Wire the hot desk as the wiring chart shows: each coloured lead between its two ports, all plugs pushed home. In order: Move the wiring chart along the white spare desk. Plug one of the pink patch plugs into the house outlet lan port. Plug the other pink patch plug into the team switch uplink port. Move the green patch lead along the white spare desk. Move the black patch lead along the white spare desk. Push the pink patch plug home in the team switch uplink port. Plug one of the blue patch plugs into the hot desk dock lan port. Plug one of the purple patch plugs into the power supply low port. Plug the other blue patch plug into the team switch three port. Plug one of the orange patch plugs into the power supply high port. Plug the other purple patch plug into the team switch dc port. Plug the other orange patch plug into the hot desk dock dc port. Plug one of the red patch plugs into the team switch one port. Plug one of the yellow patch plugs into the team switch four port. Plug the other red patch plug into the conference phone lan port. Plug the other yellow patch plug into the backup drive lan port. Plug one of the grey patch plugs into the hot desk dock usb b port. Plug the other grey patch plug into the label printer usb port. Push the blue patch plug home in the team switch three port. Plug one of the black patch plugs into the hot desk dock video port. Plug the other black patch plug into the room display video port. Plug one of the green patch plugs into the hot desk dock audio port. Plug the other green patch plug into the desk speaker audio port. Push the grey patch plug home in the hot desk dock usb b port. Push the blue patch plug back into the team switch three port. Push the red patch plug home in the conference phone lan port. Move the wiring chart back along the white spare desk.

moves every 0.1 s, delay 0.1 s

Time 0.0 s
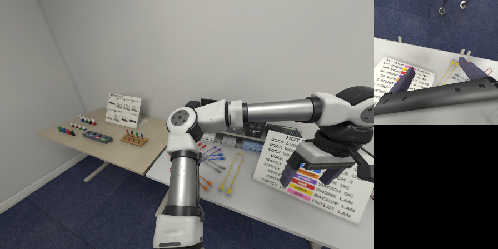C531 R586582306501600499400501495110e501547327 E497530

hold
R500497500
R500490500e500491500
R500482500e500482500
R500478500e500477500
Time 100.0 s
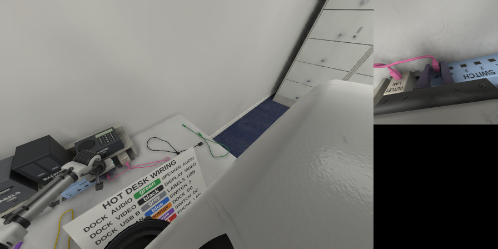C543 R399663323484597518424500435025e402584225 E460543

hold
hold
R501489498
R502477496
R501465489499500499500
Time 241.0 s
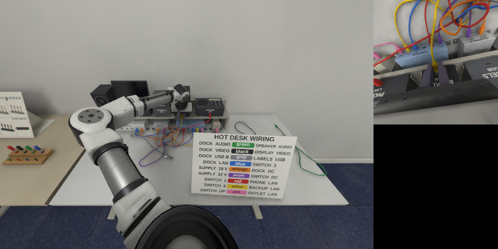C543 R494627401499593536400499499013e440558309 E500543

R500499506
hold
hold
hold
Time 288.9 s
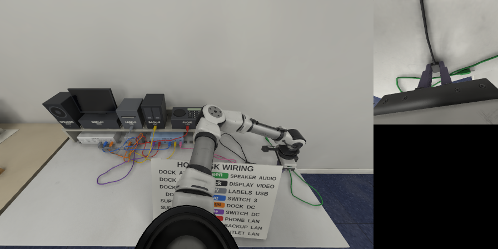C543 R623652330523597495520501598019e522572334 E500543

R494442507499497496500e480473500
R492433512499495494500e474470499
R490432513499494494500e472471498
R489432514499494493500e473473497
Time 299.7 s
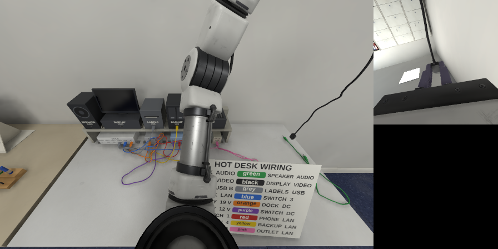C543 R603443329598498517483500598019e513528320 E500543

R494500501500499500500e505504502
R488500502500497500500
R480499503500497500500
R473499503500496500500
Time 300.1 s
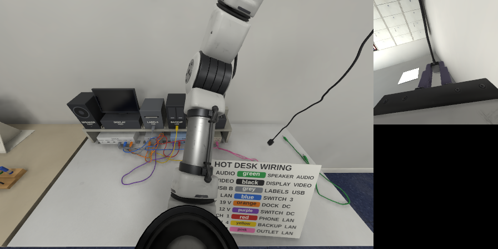C543 R598442329598498520480500598019e512529321 E500543

R466500504500495500500
R460500505500495500500
R453500505500494500500
R447500505500492500500
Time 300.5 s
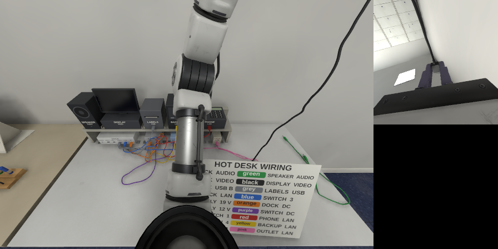C543 R584442331596498527473500596019e505530323 E500543

R442500504500489500500e460501498
R438499503500487500500
R436499501500486500500
R436500500500485501500
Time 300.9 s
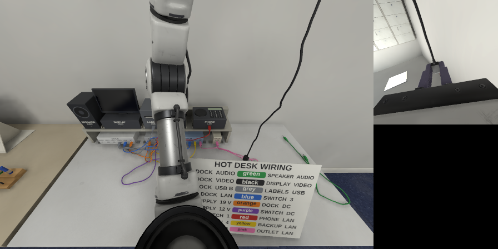C543 R559442333590497543457500590019e489531322 E500543

R436500500500485501500
R435499499500485500500
R435500500500484500500e455499480
R436500500500484500500e455499478
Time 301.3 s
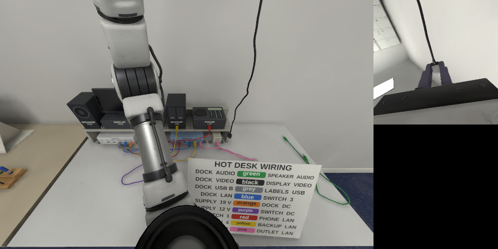C543 R531442332579497561439500579019e473530317 E500543

R435500500500485500500e462500478
R435500500500485500500
R436500501500484500500
R436499500500484500500
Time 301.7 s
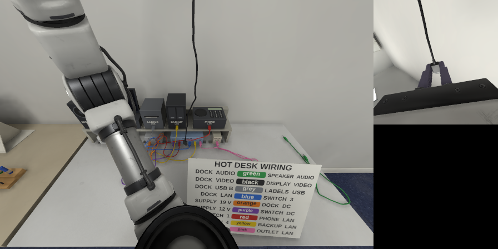C543 R500442332561497579421500561019e454531306 E500543

R435500500500484500500
R435500500500484500500
R435500500499484500500
R436501499499484501500
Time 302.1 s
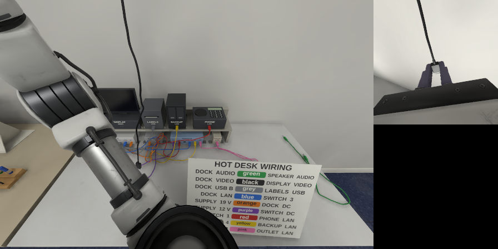C543 R476442332544497590410500544019e446532299 E500543

R436503497498483501500
R437506495496483501500
R440511491492482502500
R443516487488480502500
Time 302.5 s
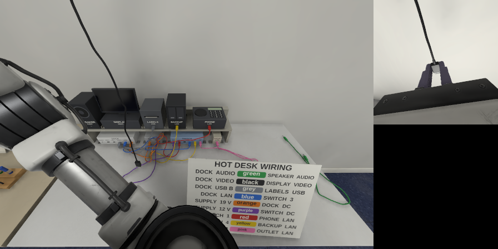C543 R449444330521502598402500521019e437532288 E500543

R447520484486479501500
R448522483484479500500
R448523483483480499500
R460518486487484499500e498493483
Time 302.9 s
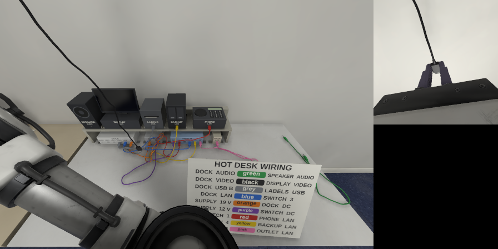C543 R423454322489527596401500488019e432528272 E500543

R480509493493491500500
hold
R501500501500500500500
hold
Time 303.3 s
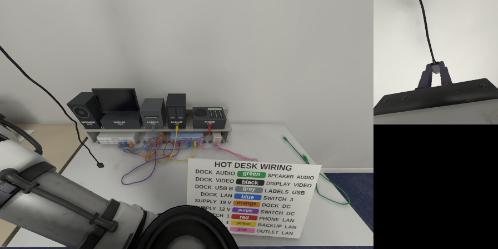C543 R418456320481532593402499481019e432527270 E500543

R500500500
hold
hold
hold
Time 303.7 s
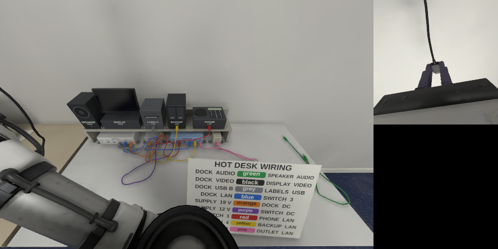C543 R418456320482532593402500481019e432527271 E500543

hold
hold
hold
hold
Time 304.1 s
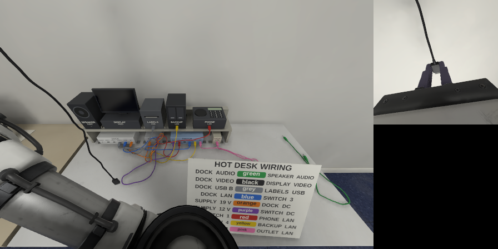C543 R418456320482532593402500481019e432527271 E500543

hold
hold
hold
hold
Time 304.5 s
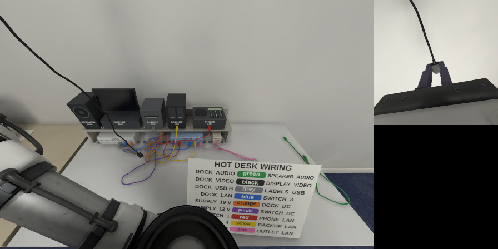C543 R418456320482532593402500481019e432527271 E500543

hold
hold
hold
hold
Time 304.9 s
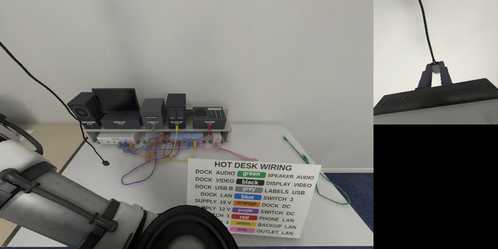C543 R418456320482532593402500481019e432527271 E500543

hold
hold
hold
hold
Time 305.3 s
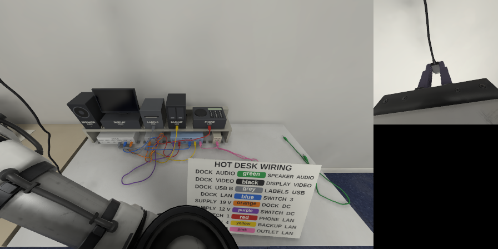C543 R418456320482532593402500481019e432527271 E500543

hold
hold
hold
hold
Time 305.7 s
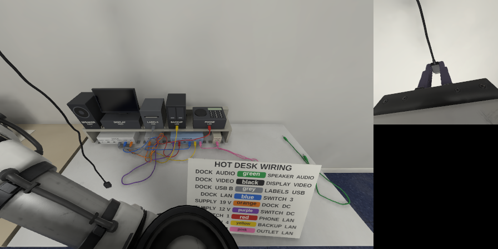C543 R418456320482532593402500481019e432527271 E500543

hold
hold
hold
hold
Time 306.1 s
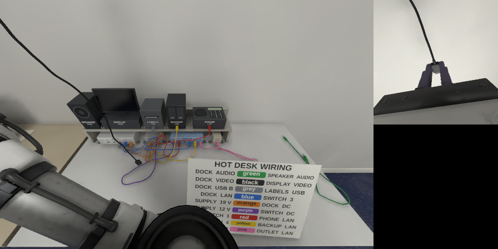C543 R418456320482532593402500481019e432527271 E500543

hold
hold
hold
hold
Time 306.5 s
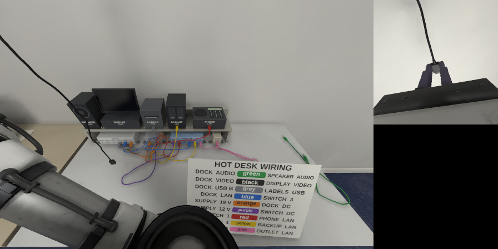C543 R418456320482532593402500481019e432527271 E500543

hold
hold
hold
hold
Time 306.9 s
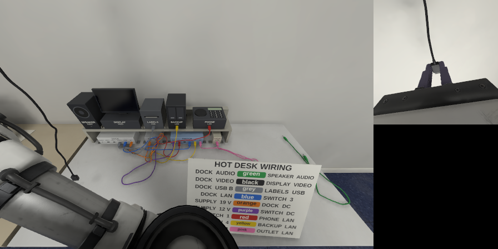C543 R418456320482532593402500481019e432527271 E500543

hold
hold
hold
hold
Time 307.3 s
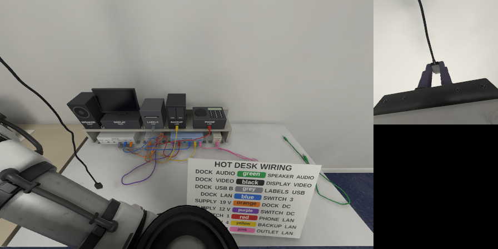C543 R418456320482532593402500481019e432527271 E500543

hold
hold
hold
hold
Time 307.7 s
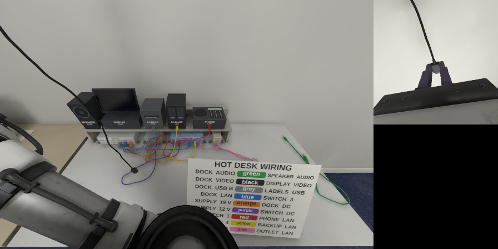C543 R418456320482532593402500481019e432527271 E500543

hold
hold
hold
hold
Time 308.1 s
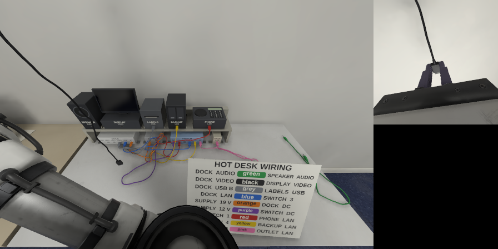C543 R418456320482532593402500481019e432527271 E500543

hold
hold
hold
hold
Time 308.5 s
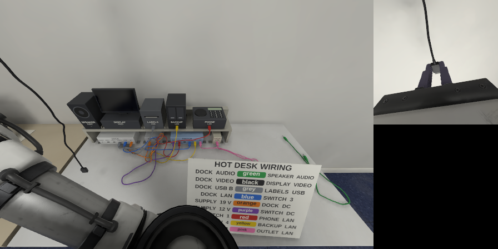C543 R418456320482532593402500481019e432527271 E500543

hold
hold
R496505500499499500500
R492511501497497499500e494507496
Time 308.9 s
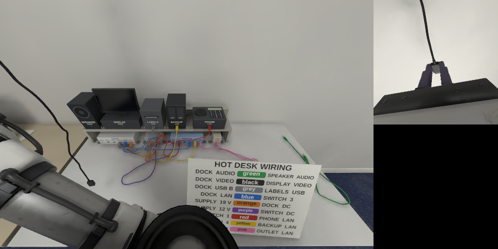C543 R418456320482532593402500481019e432527271 E500543

R486519503496496499500e489511491
R482525504495495499500e486515485
R476533505493494498500e483518477
R471539505491493497500e482519470
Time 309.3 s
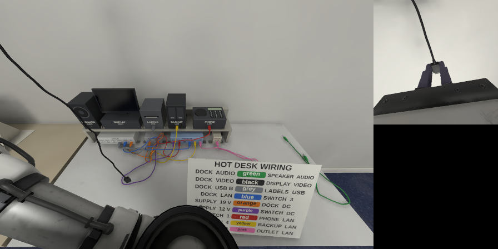C543 R412465321476538589403499474019e428532267 E500543

R467546502490494496500e482520463
R466551500490495496500e484520457
R467554496489497496500e489518453
R468556493489499496500e492517459
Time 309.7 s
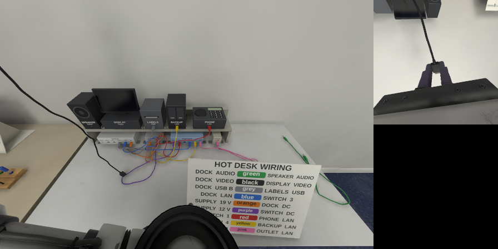C543 R398486322471552580406500466019e420541252 E500543

R468556491489500495500e494517466
R468556492489500495500e494518476
R469556491488500496500e495518482
R469556491488500496500e497516483
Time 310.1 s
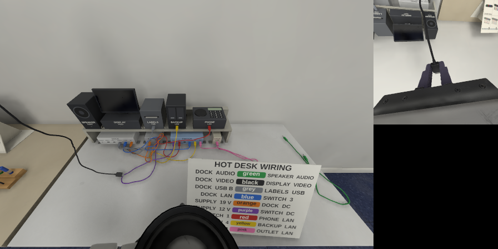C543 R385509319475566571406501466019e417548237 E500543

R469555491489500496500e497516487
R469555491489500496500e496518493
R471557493488500496500e495519498
R473558495488501497500e498513494
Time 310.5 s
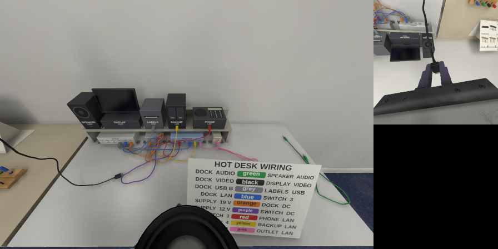C543 R371536315480580557406501466019e415558232 E500543

R480559501489503497500e498513495
R489560507490505497500e496519501
R500560516491507497500e495524508
R507561521491508497500e495526511
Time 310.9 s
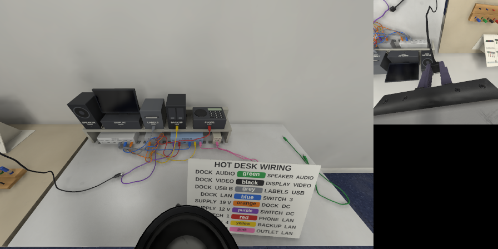C543 R365559316486587547404500471019e414563231 E500543

R512559524491509498500e495526513
R513557524492509499500e496524513
R513556523492509499500
R511554522492508498500
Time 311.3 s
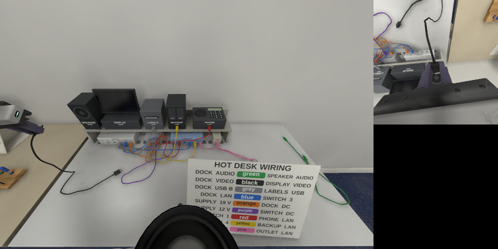C543 R371586327495593536401500485019e412576238 E500543

R511547521493508499500e499517516
R510543518494507500500e500515512
R509536515495506500500e500512511
R507532513496505499500e500511511
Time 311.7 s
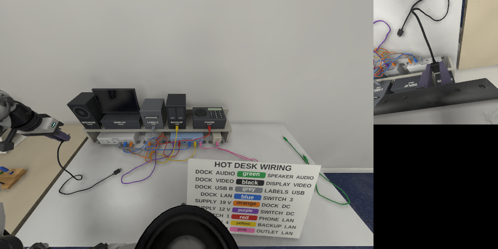C543 R375603335499596528400501495019e412581243 E500543

R505524511497504500500
R504518508497503500500
R503511504
hold
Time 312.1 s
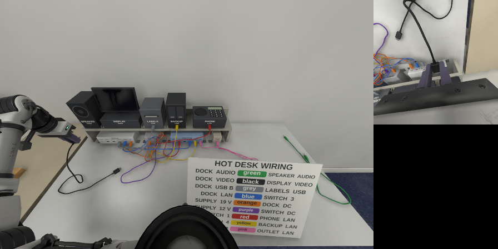C543 R377611339501597523400501500019e412584247 E500543

hold
hold
hold
R502509509
R504521519
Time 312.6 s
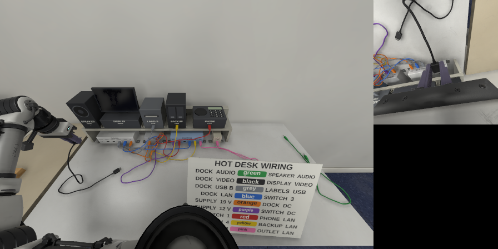C543 R377612339501597523400501500019e412585247 E500543

R507536528
R508545532
R508552533e505521522
R507552532e506520521
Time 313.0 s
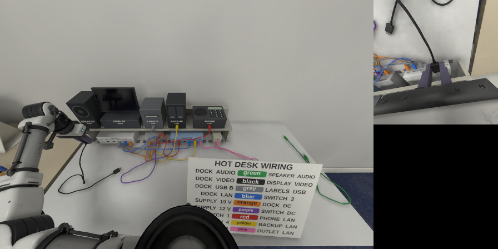C543 R379625349502597523400502500019e413591255 E500543

R505547527e507519520
R504540522e507516517
R502529515e506511512
R501520510e504508508
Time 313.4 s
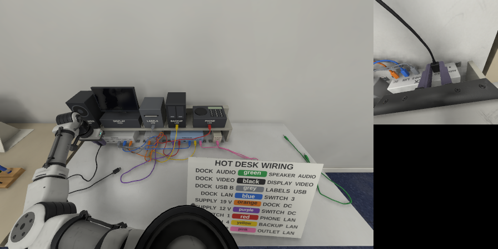C543 R382645361502597523400502500019e415598264 E500543

R500509505e502504503
Re501502500
hold
R500500500
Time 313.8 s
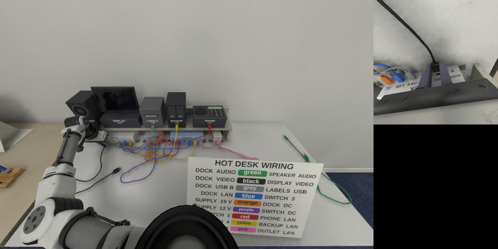C543 R382650364501597523400501500019e416600267 E500543

hold
hold
hold
hold
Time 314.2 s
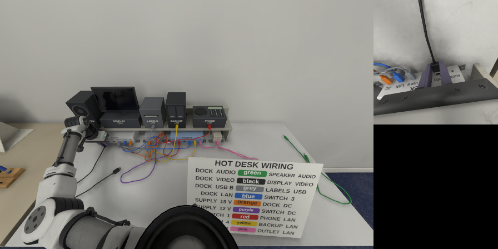C543 R382650364501597523400501500019e416600267 E500543

hold
hold
hold
hold
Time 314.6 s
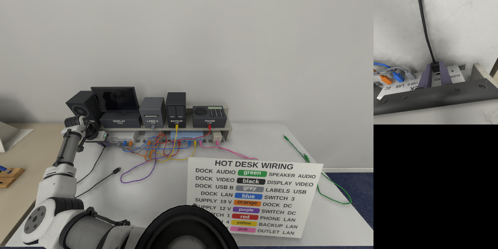C543 R382650364501597523400501500019e416600267 E500543

R500500499503500500500
R499500498505500501500
R498500497505499501500
R499500498505499500500
